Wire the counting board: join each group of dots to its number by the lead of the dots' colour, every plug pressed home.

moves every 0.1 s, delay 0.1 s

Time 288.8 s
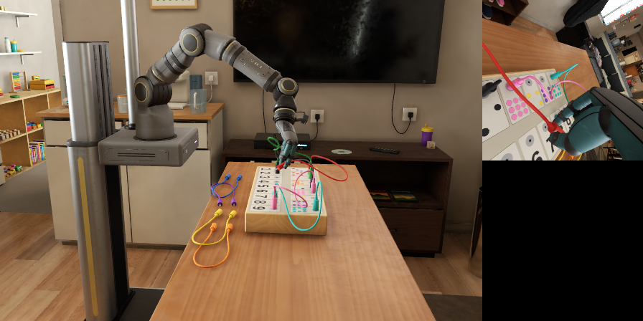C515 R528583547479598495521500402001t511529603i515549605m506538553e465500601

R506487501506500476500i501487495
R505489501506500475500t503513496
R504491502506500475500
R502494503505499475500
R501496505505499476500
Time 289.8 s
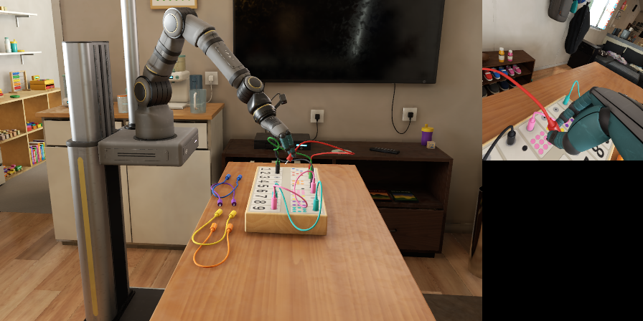C515 R533577550543590509522499402002t514529604i514549605m506538552e453488606

R500504505504499486500e466509458
R501502506505499483500t502514495i502485494m500500501e453520443
R502499506505499479500e441535433
R501496505505499476500t502517493i502482492e434550431
R499495504505499475500t502520492i502479490e433563437
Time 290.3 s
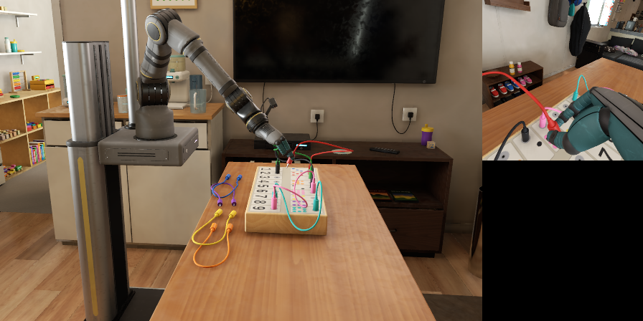C515 R533580553559579515523501403002t514529604i515549605m506538553e440493589

R492496504505500475500t502522490i502476488e432571448
R485499504505499477500t503525488i502473485e427590458
R479504504504499480500t505527486i504471483e423613472
R475510503504499483500i505471484
R474516501503500485500t504527486i506472484e435641515
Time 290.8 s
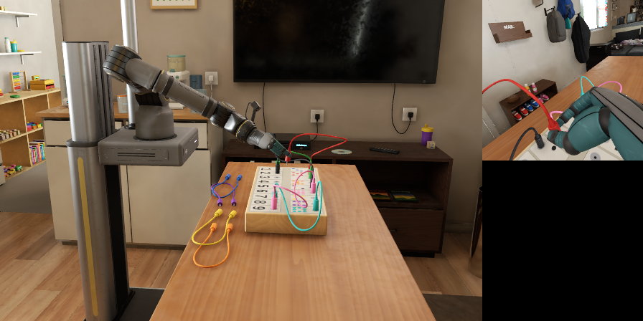C515 R529579556581554521525501403001t515530603i513549605m506538553e407532568

R480523501502500489500e456629530
R488529502t500526487e475611537
R496530502t499520491i505476488m500500499e492577533
R500528502t497513495i503483493e499550525
R501519501t496510497i502486495e501527515
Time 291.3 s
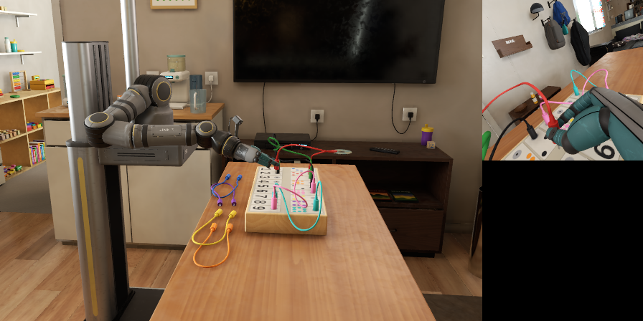C515 R522588556587544522525500403000t517530603i513549605m506538552e396572579

Re501512507
hold
hold
Rt500513495i502487495m500500501
hold
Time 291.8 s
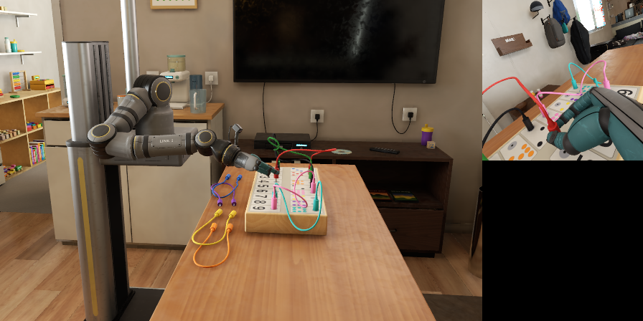C515 R522592556587543522525500403002t513528604i513548605m506538552e396575581

hold
hold
R501501501
hold
hold
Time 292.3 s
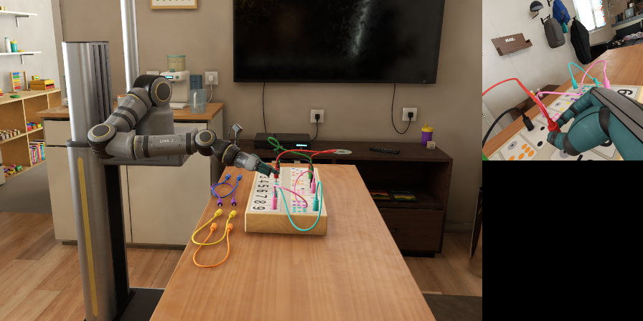C515 R523592556587543522525500403002t513528604i513548605m506538553e396575581

R501500500
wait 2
R501502499500499500500
R501504499
Rt501512496i502488495
hold
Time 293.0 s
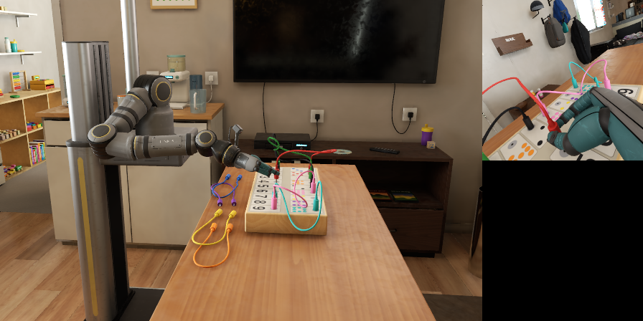C515 R523592556587544523525500403002t513528604i513548605m506538553e397575581

hold
Rt501511497i502488496
hold
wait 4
Re500501497
Re499503495
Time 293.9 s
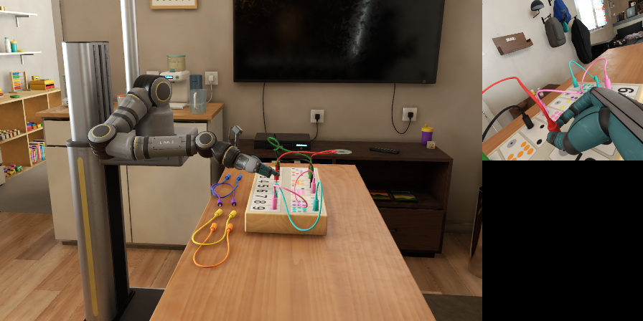C515 R523593556587543523526500403002t514528604i513549605m506538553e397575581

Re499506493
Re499509493
Re499510493
Re500510493
Re500509494
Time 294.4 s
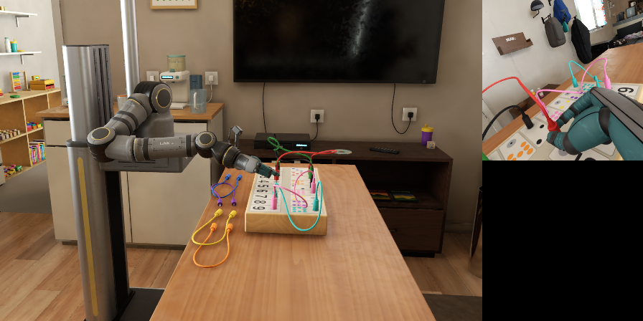C515 R523593556587543523525500403002t514528604i513549605m506538553e396577579

Re500507495
hold
hold
hold
R500501500
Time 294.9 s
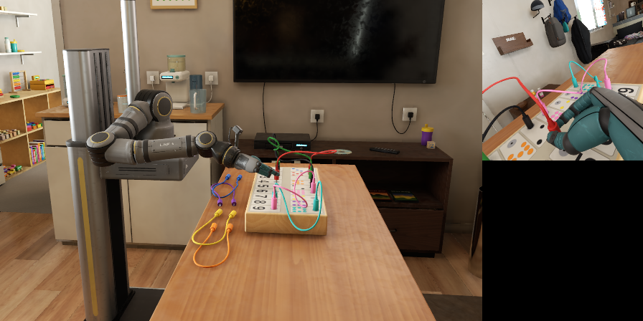C515 R523593556587543523526500403002t514528604i513549605m506538553e396580577

hold
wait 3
R501502501e500496498
R501504501e500494497
R501507501e500494497
R501509500
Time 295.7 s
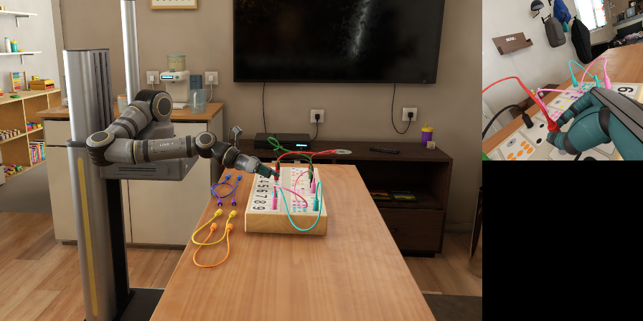C515 R523593556587543523526500403002t514528604i513549605m506538553e396579577

R500509500
hold
Rt499511496
R501502500501500501500t499514495i503486494
Rt499517494i503483493
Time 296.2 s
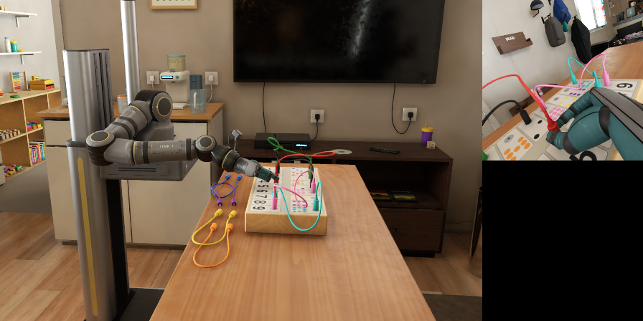C515 R522596556587543523526500403002t514528604i513549605m506538553e396579577

Rt500519492i503481491
Rt500522490i503479489
Rt501524489i504476488
Rt501525489i504475487
hold
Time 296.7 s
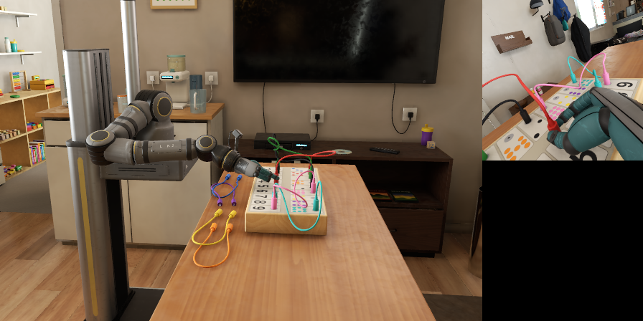C515 R523596556587544523526501403001t514529604i515548605m506538553e396579576

hold
R501503500499500502500
R501503500499500504500
R501503500498500508500
R501502500497500512500
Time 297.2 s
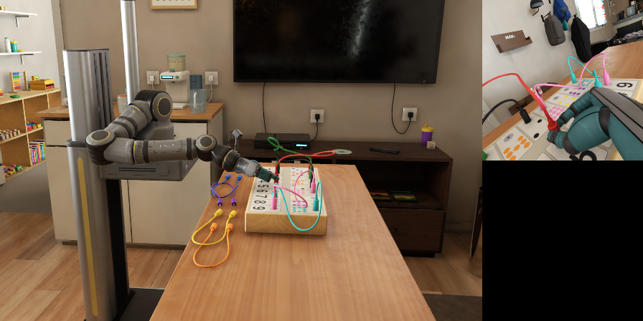C515 R523596556586545523526501403001t514529604i514548605m506538553e396578576

R502500500496500515500t501520491i504479490
R502500500496500517500t501519492i504480491
R503499500495500518500t501522490i504478489
R502499501496500517500t501524488i505475487
R502499501497500513500
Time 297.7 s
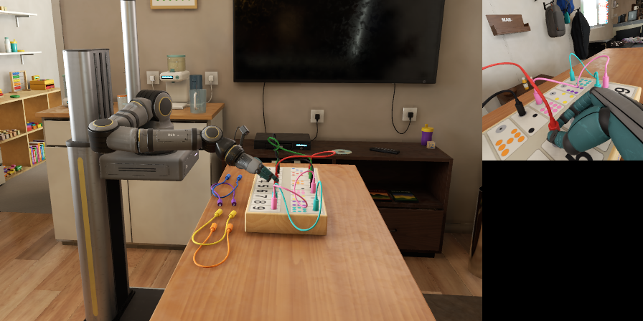C515 R523597556577561521526501403001t514529604i513548605m506538553e400567571

hold
Rt501524489
hold
hold
R500503500
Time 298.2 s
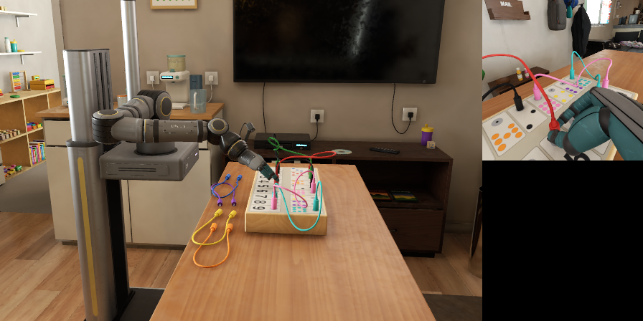C515 R523597556569570519525501403001t514529603i514548605m506538553e404561568

R499505500
R499507500
R499509500
R500510500
R500511500
R500511501
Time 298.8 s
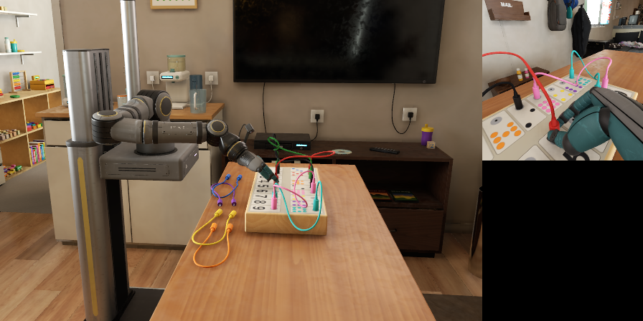C515 R522597556570569519526500403001t515529603i514548605m506538553e403562569

R501509501
R501508502
hold
hold
hold
R501507501
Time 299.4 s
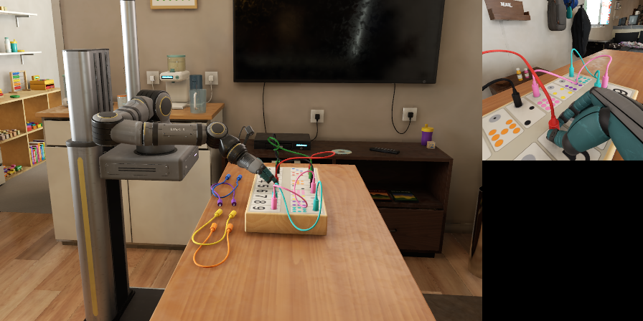C515 R522599556570569518526500403001t516530603i514549605m506538553e403563569

R501505501t500512496i502486495
R501503501t500499500i500499500
R501500501i500501500
R501497501t499498500i499501500
R501495501i500501499
R501495501t500497500i500501499
R497492500t499493500i500508499m500499503
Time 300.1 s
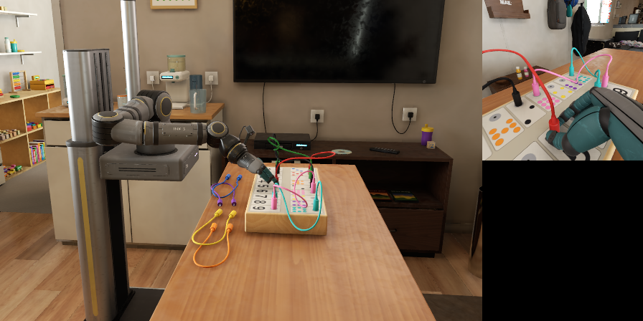C515 R522598557569570519525501403005t516527603i514552606m506538553e403562569

R491486498499500501500t498493501i499509500m500500505
R490481498499500505500t498495501i499506500m500500505
R495478501497500510500i499501500m499500505
R504478505496500516500t499499500m499500504
R511478509495500520500m500499504
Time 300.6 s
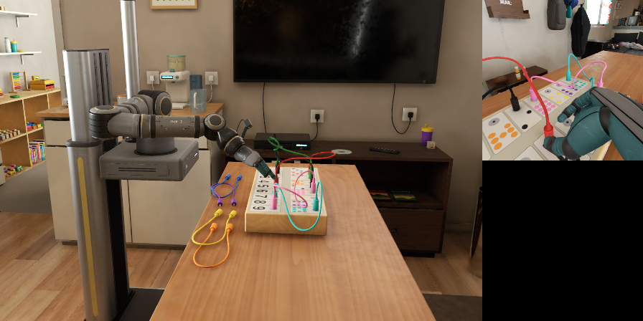C515 R520593556565574517525501403016t514520604i513560605m505537559e404554568

R515479511494500522500m500500502
R516479512494499523500
R517479512494499523500
R517477512494499523500
R517474512494500522500m500500501
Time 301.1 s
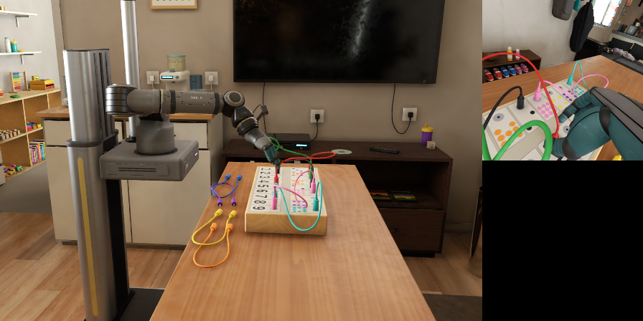C515 R524586560543590512526501403015t513520604i513560605m505537562e417541567

R517469512495500520500
R516467511496500518500
R514466510496500515500
R511472508497500511500e528485511
R507482505
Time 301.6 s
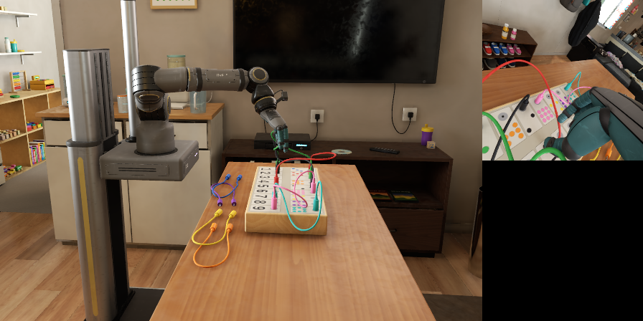C515 R530573564515599505526501403015t513520604i513560605m505537562e437528572

R503492503499500503500
hold
hold
hold
hold
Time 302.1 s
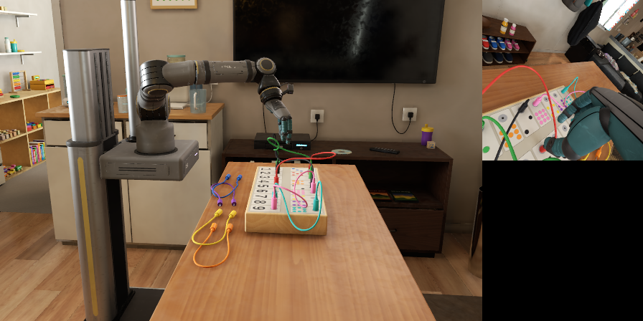C515 R531570565511599504526501403015t513520604i513560605m505537562e439527573

hold
R500500499
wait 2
R500497499
R500490500e499492500
R500481500e499483500
R500473500e500475500
R500470500e500471500
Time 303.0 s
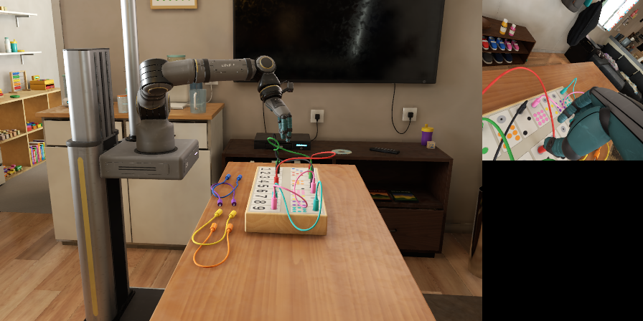C515 R531568565511599504526501403015t513520604i513560605m505537562e439525573

R500472500e500471500
R500478500e500476499
hold
hold
hold
